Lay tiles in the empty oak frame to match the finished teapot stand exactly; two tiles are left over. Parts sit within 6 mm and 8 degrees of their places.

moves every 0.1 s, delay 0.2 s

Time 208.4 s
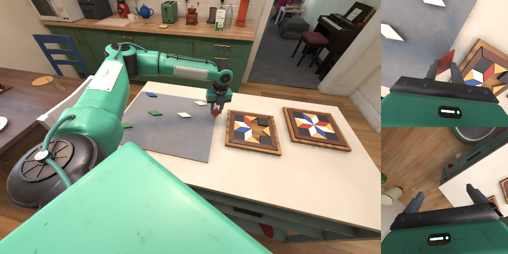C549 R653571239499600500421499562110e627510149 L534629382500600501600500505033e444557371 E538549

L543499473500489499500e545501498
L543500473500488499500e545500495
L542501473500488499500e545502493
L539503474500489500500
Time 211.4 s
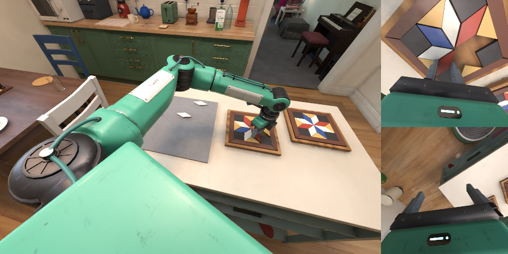C549 R653571239499600501421499562110e626510149 L581640353500600501585500552033e490564364 E538549

L498499497
L498499499500500500510
L498499500499500500507
hold
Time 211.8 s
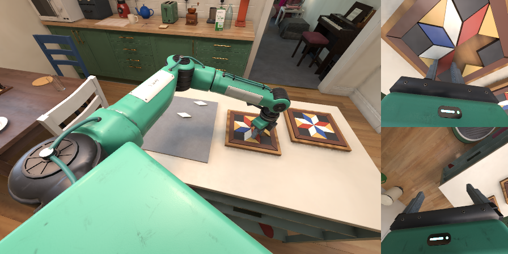C549 R653571239499600501421499562110e626510149 L580640352499600501585500552033e490564364 E538549

hold
L499499499
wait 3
L499493500
L497487501500500499504
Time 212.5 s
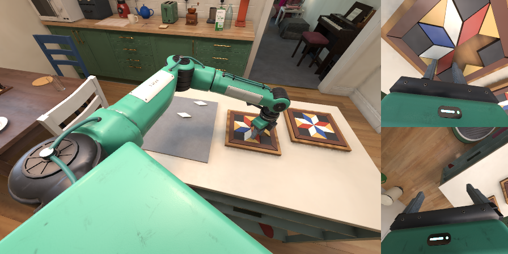C549 R653571239499600501421499562110e626510149 L580640352499600500585500552040e490565364 E538549

L488483504500498499500
L478482509500497500500
L467485514500497500500
L458490517500496500500e461491511
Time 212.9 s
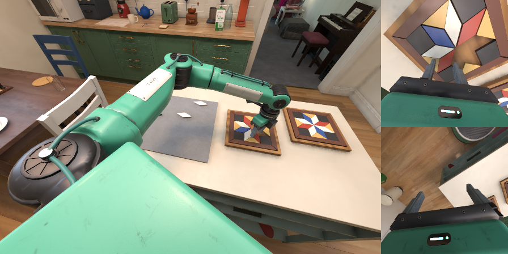C549 R653571239499600501421499562110e626510149 L578635353500600500585500553044e487563365 E538549

L451495520500495500500e454491510
L449496521500496500500
L448498522500496500500
L447500522500496500500
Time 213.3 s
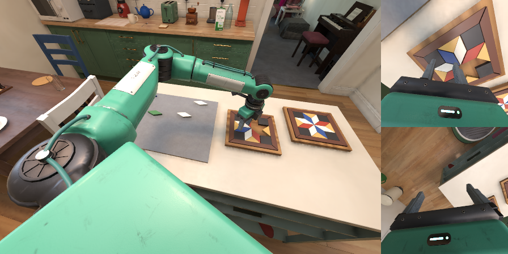C549 R653571239499600501421499562110e626510149 L562630360500600501581499558044e470558370 E538549

L447500522500496501500
L447500522500496501500e452499498
L447499522500496500500e452497493
L447499522500495500500e452499492
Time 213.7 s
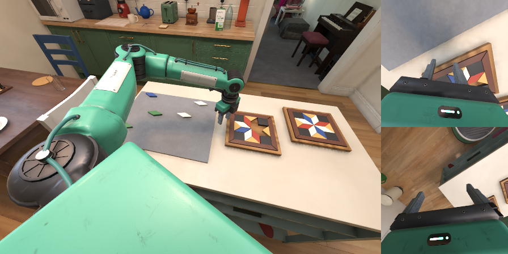C549 R653571239499600501421499562110e627510149 L539630370500600501577499563044e447559371 E538549

L448500522500495500500e456500490
L448501522500496500500e457501488
L451502520500496500500e461501487
L455504518500496500500e467501487
